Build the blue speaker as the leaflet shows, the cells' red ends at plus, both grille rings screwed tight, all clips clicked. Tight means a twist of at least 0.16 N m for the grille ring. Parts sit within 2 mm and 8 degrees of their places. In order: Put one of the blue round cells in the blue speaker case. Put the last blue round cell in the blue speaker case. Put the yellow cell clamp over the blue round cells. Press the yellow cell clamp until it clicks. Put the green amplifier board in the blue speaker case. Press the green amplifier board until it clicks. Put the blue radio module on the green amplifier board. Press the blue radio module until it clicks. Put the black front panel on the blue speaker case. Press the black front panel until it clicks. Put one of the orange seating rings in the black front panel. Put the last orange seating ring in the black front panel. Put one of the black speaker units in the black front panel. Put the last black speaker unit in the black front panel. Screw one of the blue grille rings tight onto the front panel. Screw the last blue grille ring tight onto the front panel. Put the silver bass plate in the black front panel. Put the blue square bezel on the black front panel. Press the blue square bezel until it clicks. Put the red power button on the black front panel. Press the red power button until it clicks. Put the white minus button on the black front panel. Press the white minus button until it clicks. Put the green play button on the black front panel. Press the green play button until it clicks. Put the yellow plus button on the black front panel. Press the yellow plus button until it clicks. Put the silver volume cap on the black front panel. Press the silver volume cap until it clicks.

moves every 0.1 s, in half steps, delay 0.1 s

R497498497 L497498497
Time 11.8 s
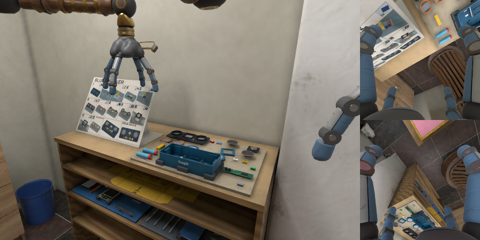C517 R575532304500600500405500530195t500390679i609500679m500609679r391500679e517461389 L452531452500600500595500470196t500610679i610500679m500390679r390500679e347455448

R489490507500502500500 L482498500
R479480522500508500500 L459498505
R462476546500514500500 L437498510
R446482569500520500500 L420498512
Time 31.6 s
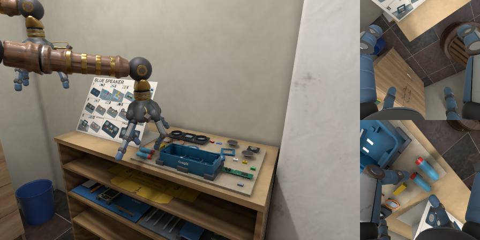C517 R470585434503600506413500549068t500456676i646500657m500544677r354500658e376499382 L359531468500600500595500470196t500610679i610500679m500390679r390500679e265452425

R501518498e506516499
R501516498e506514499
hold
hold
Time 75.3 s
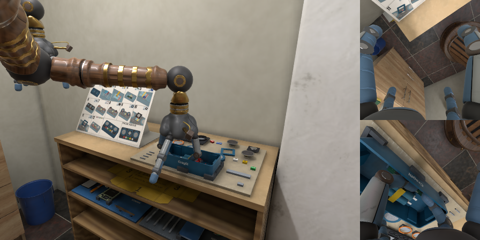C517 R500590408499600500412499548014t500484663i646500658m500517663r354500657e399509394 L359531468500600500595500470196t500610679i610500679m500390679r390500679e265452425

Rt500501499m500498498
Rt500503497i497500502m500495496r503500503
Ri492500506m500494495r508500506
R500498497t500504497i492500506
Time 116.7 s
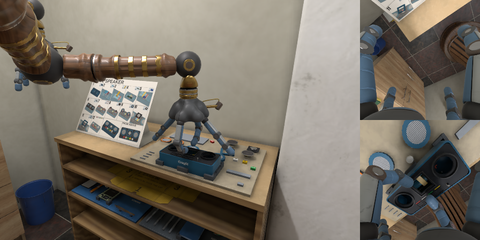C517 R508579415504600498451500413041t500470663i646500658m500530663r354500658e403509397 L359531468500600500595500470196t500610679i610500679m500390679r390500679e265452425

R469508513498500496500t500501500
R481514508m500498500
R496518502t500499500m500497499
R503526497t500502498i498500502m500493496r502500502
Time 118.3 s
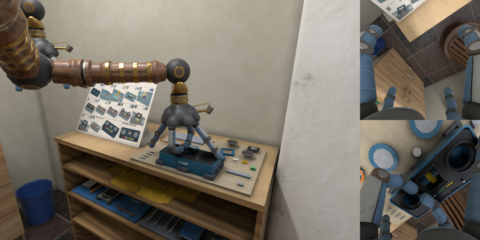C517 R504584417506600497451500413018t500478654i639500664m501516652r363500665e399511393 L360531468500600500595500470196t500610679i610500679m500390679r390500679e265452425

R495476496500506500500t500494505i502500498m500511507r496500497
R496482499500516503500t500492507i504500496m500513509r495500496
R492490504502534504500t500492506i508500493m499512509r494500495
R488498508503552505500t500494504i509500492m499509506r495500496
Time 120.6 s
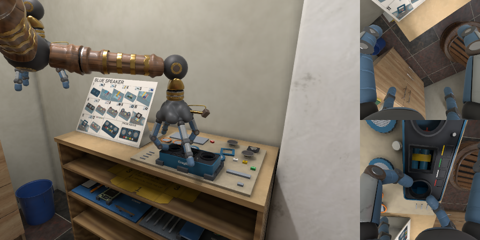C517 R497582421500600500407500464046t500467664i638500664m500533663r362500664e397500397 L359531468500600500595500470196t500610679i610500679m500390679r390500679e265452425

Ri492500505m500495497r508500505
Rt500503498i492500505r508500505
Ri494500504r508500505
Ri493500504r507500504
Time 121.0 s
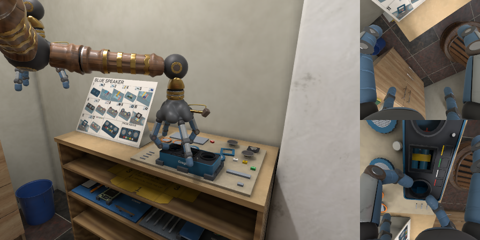C517 R497582421500600500407500464045t500467663i628500671m500532663r371500670e397500397 L359531468500600500595500470196t500610679i610500679m500390679r390500679e265452425

Rt500502499i496500502m500497498r504500502
R500496497t500501499i501500499m500499499r498500499
Rt500499501i505500497m500501500r495500497
R501496498m500502500
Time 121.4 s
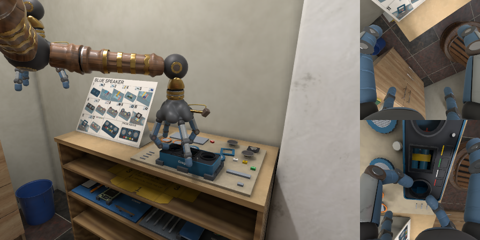C517 R497581420500600500407500464045t500467663i625500672m500532663r375500672e397500397 L359531468500600500595500470196t500610679i610500679m500390679r390500679e265452425

R501494498t500498503i502500499m500503501
R501492498t500499501i508500495m500503503r492500495
R501490496t500499501i512500491r488500492
Rt500499500i513500490r487500491
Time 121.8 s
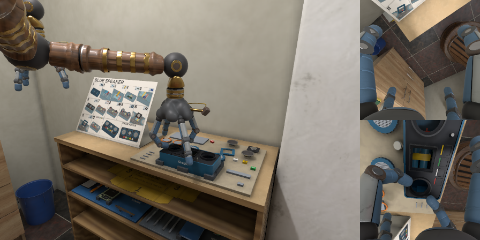C517 R497580421500600500407500464050t500465665i630500670m500535664r370500669e397499397 L359531468500600500595500470196t500610679i610500679m500390679r390500679e265452425

R501498498i510500492r490500492
Ri507500495r493500495
R501498498i504500497
R501496498t500502498i502500498m500497497r497500498
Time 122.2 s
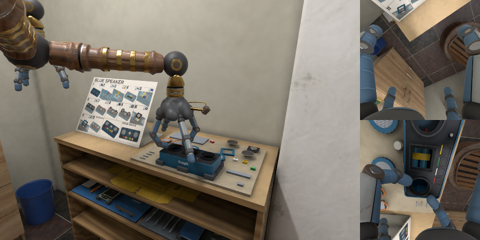C517 R497580421500600500407500464052t500465665i645500659m500536666r356500659e397499397 L359531468500600500595500470196t500610679i610500679m500390679r390500679e265452425

R503484503500494500500t500502499i500501500m500496499r499500500
R505474509500484500500t500508496i496500504m500487494r504500503
R508478525500464500500t500502499i501500500m500498499r501500500
R511488540498444499500t500498500m500502499r498500499
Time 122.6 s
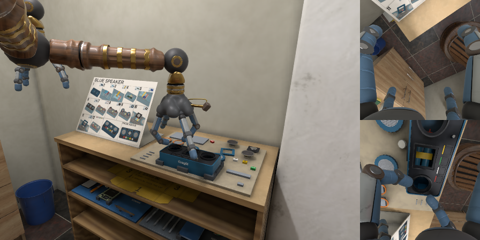C517 R498576423500600500411500455039t500470663i644500659m500528662r357500660e398498398 L359531468500600500595500470196t500610679i610500679m500390679r390500679e265452425

R513500547498434499500t500496501
R512510549500432497500
R512516549501432498500e524532502
R509520549501432498500
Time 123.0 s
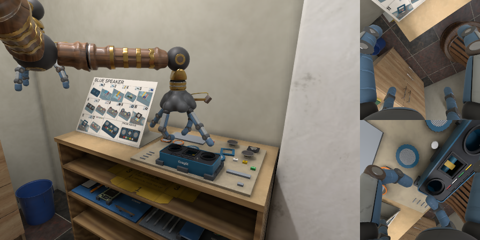C517 R500577434501600499444500417047t500466663i645500659m500533663r354500657e403502399 L359531468500600500595500470196t500610679i610500679m500390679r390500679e265452425

R509522552501434498500
R505520556501434498500
R500520560501436498500
R496520559503442500500
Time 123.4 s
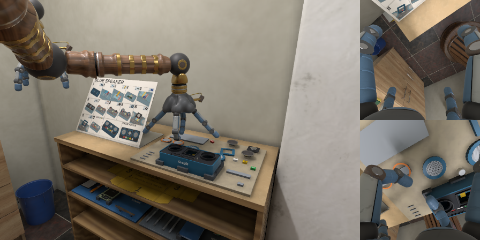C517 R502582447503600499494499400047t500466663i645500659m500533663r354500657e408508399 L359531468500600500595500470196t500610679i610500679m500390679r390500679e265452425

R496522543504458498500
R497522526504476498500
R500514510503490500500
hold
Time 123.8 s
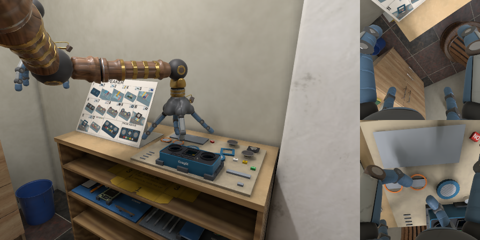C517 R501586455503600500521500402047t500466663i645500659m500533663r354500657e410510399 L359531468500600500595500470196t500610679i610500679m500390679r390500679e265452425

hold
R500498497
R500498497500500500500
hold
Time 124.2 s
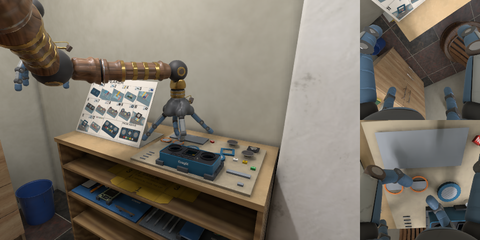C517 R501587456503600501522500403047t500466663i645500659m500533663r354500657e410510399 L359531468500600500595500470196t500610679i610500679m500390679r390500679e265452425

R501508498
R498522499
R498528499
R498522499
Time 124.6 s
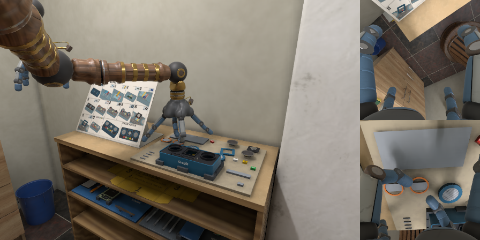C517 R500589456503600501522500403047t500466663i645500659m500533663r354500657e410511399 L359531468500600500595500470196t500610679i610500679m500390679r390500679e265452425

R500514497
hold
hold
hold
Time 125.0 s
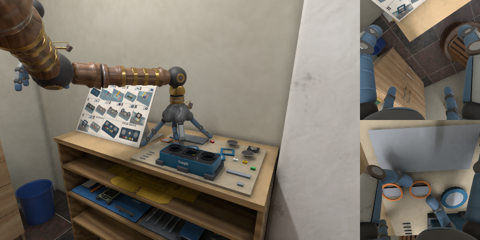C517 R500593456503600501522500403047t500466663i645500659m500533663r354500657e411513398 L359531468500600500595500470196t500610679i610500679m500390679r390500679e265452425

hold
Rt500503500m500497500
Rt500505500m500495500
Rm500495500
Rm500499500
Rt500504498i500500499m500496497r502500502
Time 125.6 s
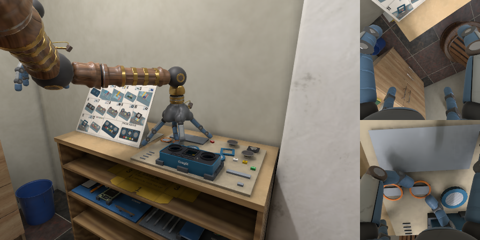C517 R500593456503600501522500403041t500470664i645500659m500530664r354500657e411513398 L359531468500600500595500470196t500610679i610500679m500390679r390500679e265452425

Rt500504497i497500502m500495496r507500506
R503498497t500505498i496500503m500494497r507500506
R503488497i498500502r507500506
R500472490r506500505
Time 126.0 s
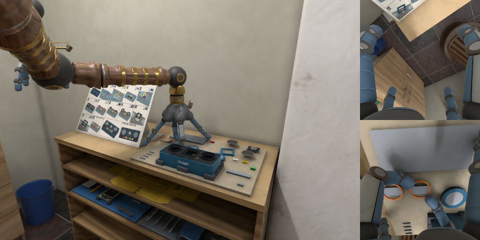C517 R500592456503600501522500403039t500471663i637500665m500530662r360500663e411512399 L359531468500600500595500470196t500610679i610500679m500390679r390500679e265452425

R495456465t500503498i502500498
R491448436499502502500i501500499r502500501e469494490
R490452411500502503500e466500485
R491462397499502504500
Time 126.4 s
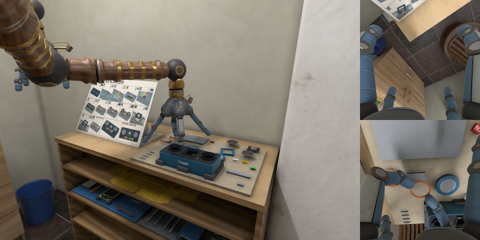C517 R499583446503600501522500402038t500471663i635500667m500530663r365500667e403511396 L359531468500600500595500470196t500610679i610500679m500390679r390500679e265452425

R495476392497504503500r503500502
R499490398496504505500
R500506425
R501518454
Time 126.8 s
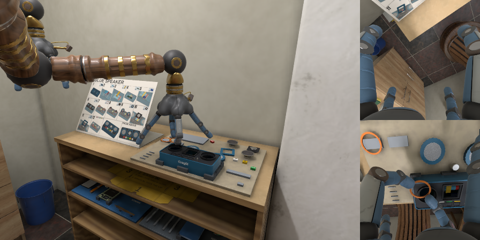C517 R497578426501600501520501402038t500471663i635500667m500530663r366500667e398511393 L359531468500600500595500470196t500610679i610500679m500390679r390500679e265452425

R502514478
R501504493
hold
hold
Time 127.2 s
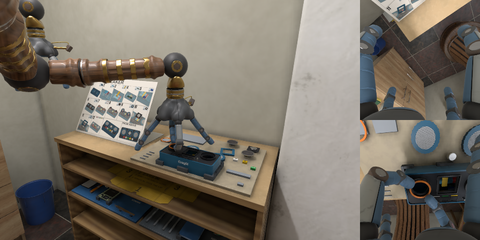C517 R497581421500600500519500402038t500471663i635500667m500530663r368500668e397513392 L359531468500600500595500470196t500610679i610500679m500390679r390500679e265452425

R500502497
R500504497
hold
hold
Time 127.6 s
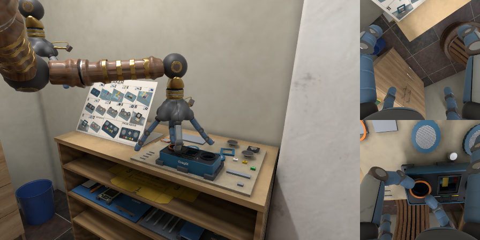C517 R497581421500600500519500402038t500472663i635500667m500530663r368500668e397514392 L359531468500600500595500470196t500610679i610500679m500390679r390500679e265452425

Rt500502498i502500498m500496498
Rt500501499i501500499m500499499
R501498498t500499500i501500500m500501500
R501496498m500502500
R503494497t500497500m500502500
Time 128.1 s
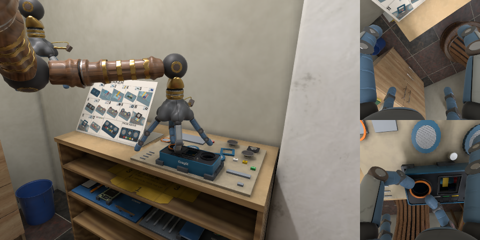C517 R497581421500600500519500402039t500471663i633500668m500530663r368500668e397513392 L359531468500600500595500470196t500610679i610500679m500390679r390500679e265452425

R501494496t500497500i501500500m500503500
Rt500497500i506500496m500502500r494500495
R501498498i508500494r490500493
Rr489500492
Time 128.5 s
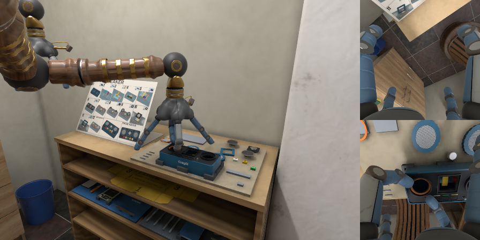C517 R497580421500600500519500402046t500468663i637500665m500533663r365500666e397513392 L359531468500600500595500470196t500610679i610500679m500390679r390500679e265452425

Ri505500495r493500494
R503496497500502500500i504500496r497500497
R506480502500506500500i504500497r497500497
R512466510502514501500r497500497
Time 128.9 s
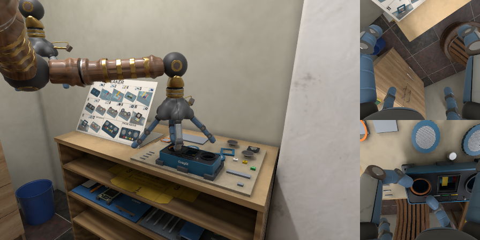C517 R497579421500600500518500402046t500467663i644500659m500533663r359500662e398512393 L359531468500600500595500470196t500610679i610500679m500390679r390500679e265452425

R527472527502534501500
R540486546500554503500r497500497e548468537
R543500558500564503500r497500497e552470535
R536508566500568503500r497500497e550470531
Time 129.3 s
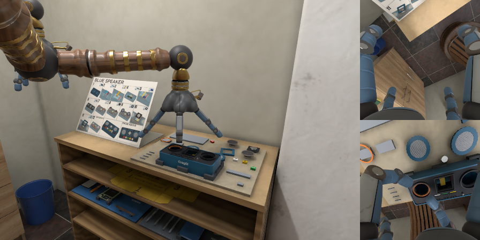C517 R504575429499600500487500401046t500467663i646500658m500533663r360500663e407504400 L359531468500600500595500470196t500610679i610500679m500390679r390500679e265452425

R515512572502568501500r497500497
R490514578503566500500r497500497
R460516576503560500500
R440518573503552500500
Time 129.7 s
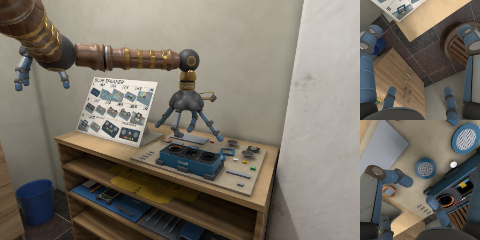C517 R505578446498600501439499421046t500467663i646500658m500533663r362500665e411498403 L359531468500600500595500470196t500610679i610500679m500390679r390500679e264452425

R428520568503544500500
R428524560502538501500
R446528541502526501500
R468530523503514500500r494500495
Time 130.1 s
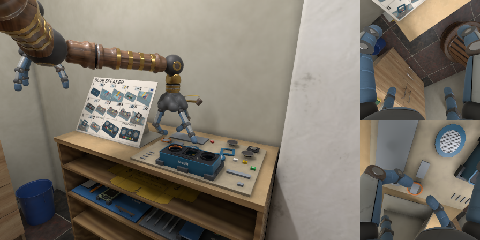C517 R491582460498600502418500443046t500467663i646500658m500533663r363500665e406497402 L359531468500600500595500470196t500610679i610500679m500390679r390500679e264452425

R485518509503506500500
R496504499502502501500
Rr495500496
Rr495500496
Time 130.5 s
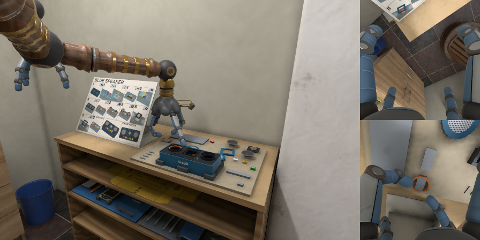C517 R487587463498600503414500449046t500467663i646500658m500533663r360500663e404498401 L359531468500600500595500470196t500610679i610500679m500390679r390500679e265452425

R501502498r495500496e506510499
R500514500r496500496e508516499
R498526499e511520499
R500526497
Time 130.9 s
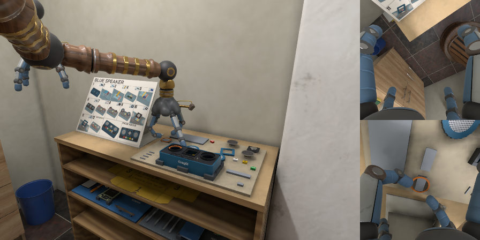C517 R486589463498600503414500449046t500467663i646500658m500533663r356500659e405500401 L359531468500600500595500470196t500610679i610500679m500390679r390500679e265452425

R501520496
hold
hold
R501498498
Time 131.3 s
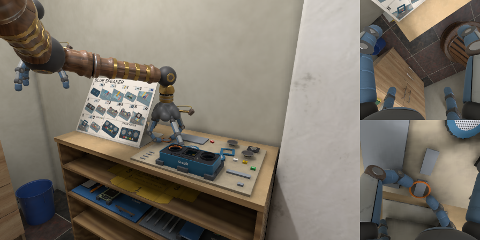C517 R486593463498600503414500449046t500467663i646500658m500533663r354500658e405502400 L359531468500600500595500470196t500610679i610500679m500390679r390500679e265452425

hold
Rt500502500m500497500
Rt500504500m500495500
hold
Rt500503500m500499500
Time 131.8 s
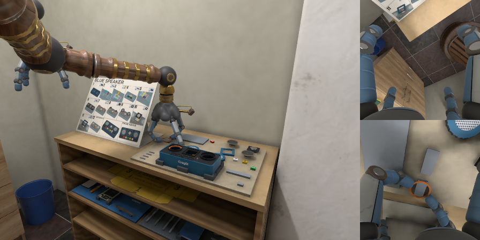C517 R486593463498600503414500449041t500470663i646500658m500530663r354500657e405502400 L359531468500600500595500470196t500610679i610500679m500390679r390500679e265452425

Rt500503498i499500501m500497498r501500501
Rt500504497i495500504m500495496r505500505
R500498497i493500506r507500506
R503488497t500503499i493500506m500495498r508500506
R503472497i493500506r504500503
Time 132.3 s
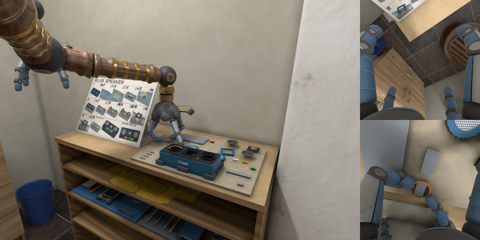C517 R486592463498600503414500449039t500471662i642500661m500530662r358500661e405502400 L359531468500600500595500470196t500610679i610500679m500390679r390500679e265452425

R512450495i495500503r505500504
R526434490i499500501r505500504
R549442481500504500500
R571458468500506500500
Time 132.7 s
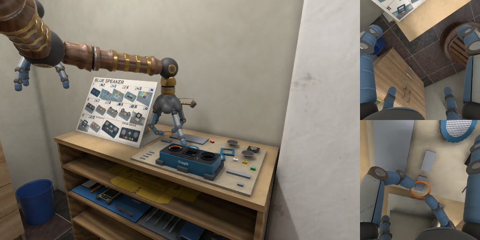C517 R490581462498600503414500449039t500471663i634500668m500529663r366500667e407495403 L359531468500600500595500470196t500610679i610500679m500390679r390500679e265452425

R580478450498506499500
R579492433497506500500
R565498418499508502500
R554500407498508499500e517518501
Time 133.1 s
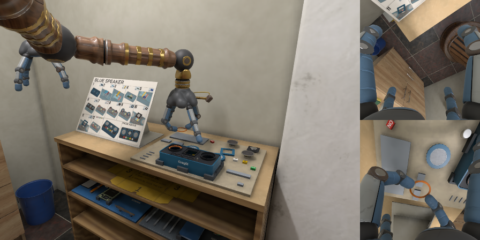C517 R507577450498600502411500454039t500471663i637500665m500529663r367500668e414494406 L359531468500600500595500470196t500610679i610500679m500390679r390500679e265452425

R543500401498506499500e510522498
R537500398498506499500
R534500399498508499500
R536502397496508499500
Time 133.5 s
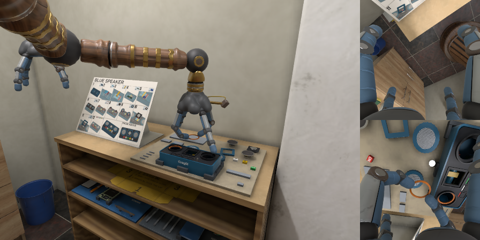C517 R516577428499600502409500458039t500471663i637500665m500529663r367500668e416498405 L359531468500600500595500470196t500610679i610500679m500390679r390500679e264452425

R537506401496506499500
R536510413497506500500
R527514436497506500500
R516518461
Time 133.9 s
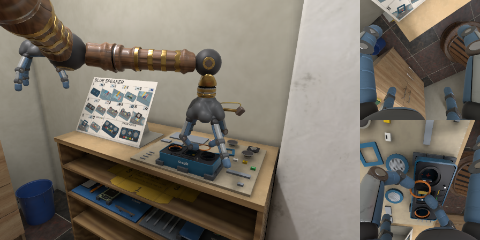C517 R524579408500600501407500463039t500471663i637500665m500529663r367500668e421501406 L359531468500600500595500470196t500610679i610500679m500390679r390500679e265452425

R507512482
hold
R501500498
hold
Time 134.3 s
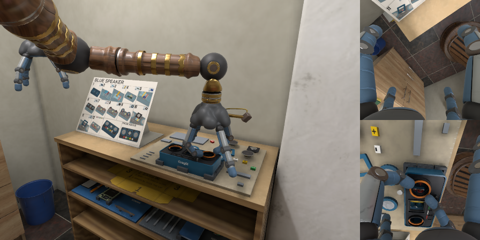C517 R525581405500600500407500464039t500471663i637500665m500529663r367500668e422502406 L359531468500600500595500470196t500610679i610500679m500390679r390500679e264452425

R503500497
R503502497
R501504498
hold
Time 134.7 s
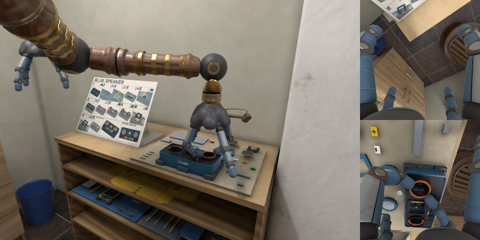C517 R525581405500600500407500464039t500471663i637500665m500529663r367500668e422502406 L359531468500600500595500470196t500610679i610500679m500390679r390500679e265452425

hold
R500500497t500502499m500498499
Rt500501500m500499500
R503498497t500499500m500501500
R503496497t500498500m500502500
R500494497t500497500m500503500
R500494497t500497500i502500498r496500497
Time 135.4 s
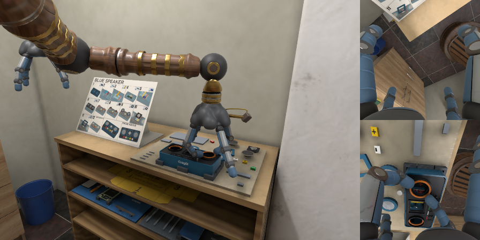C517 R525581405500600500407500464040t500470663i637500665m500530663r367500668e422502406 L359531468500600500595500470196t500610679i610500679m500390679r390500679e265452425

Ri505500495r492500494
Rr490500492
Ri505500496r492500493
Ri506500496r494500495
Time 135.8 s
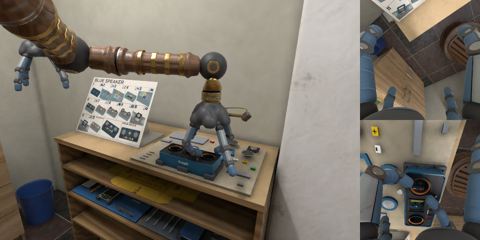C517 R525580405500600500407500464046t500467663i637500666m500533663r361500663e422502406 L359531468500600500595500470196t500610679i610500679m500390679r390500679e264452425

R503496500i505500496
R506484505i506500495r498500498e506498502
R514472517500498500500i505500495e513492506
R534480544500494500500e535490511
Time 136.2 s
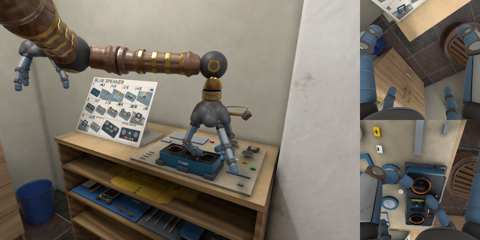C517 R526578406500600500407500464046t500467663i643500660m500533663r355500658e423501406 L359531468500600500595500470196t500610679i610500679m500390679r390500679e264452425

R552494572502490501500i502500498e557492513
R564504586502486501500i503500497
R569508593501486498500i503500497
R569508593501486498500i505500496
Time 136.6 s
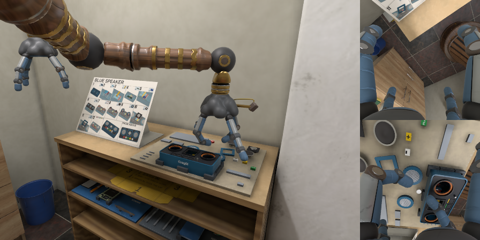C517 R538577423499600499410499456046t500467663i642500661m500533663r355500658e438499409 L359531468500600500595500470196t500610679i610500679m500390679r390500679e264452425

R566508593503486500500
R564510592504486498500i505500496
R561514584504486498500i504500496
R544524560504490498500i502500498
